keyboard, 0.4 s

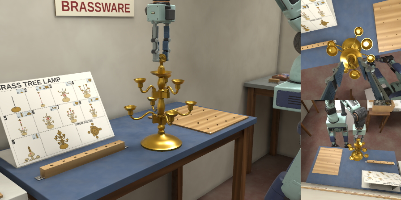R 38 118 1217, -1 100 -2, 64 2 76, 45. Base. Camera 460, 0 23 97, 100 1 0

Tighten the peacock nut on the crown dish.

> d42 r53
